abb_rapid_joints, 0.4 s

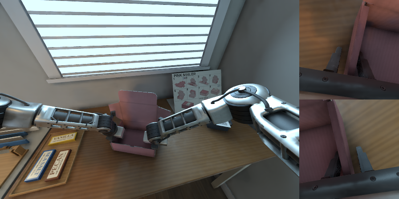R joints 87 6 -125 93 -119 62 -72, 435 -13 20, 34 -7 -94, -10 -99 3, 33. L joints 85 44 -123 104 52 -50 73, 462 210 22, 35 -1 -94, -11 -99 -3, 34. Torso joints 438. Base. Camera 127 5 546, 80 5 -59, 6 -100 0
T_ROB_R: MoveAbsJ [86.5,5.5,-124.8,93.1,-119.3,61.7,-71.5], vmax, fine, tool0;
T_ROB_R: g_MoveTo 33.4;
T_ROB_L: MoveAbsJ [85.2,44.4,-122.7,104.1,51.9,-49.6,72.8], vmax, fine, tool0;
T_ROB_L: g_MoveTo 33.6;
Set_torso [437.8];
Set_base [0.0,0.0,0.0];

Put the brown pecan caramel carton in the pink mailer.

T_ROB_R: MoveAbsJ [94.5,12.5,-117.1,104.5,-114.2,68.1,-73.5], vmax, fine, tool0;
T_ROB_R: g_MoveTo 33.5;
T_ROB_L: MoveAbsJ [97.4,52.1,-122.2,113.9,62.4,-53.0,60.6], vmax, fine, tool0;
Set_base [0.1,0.1,0.0];
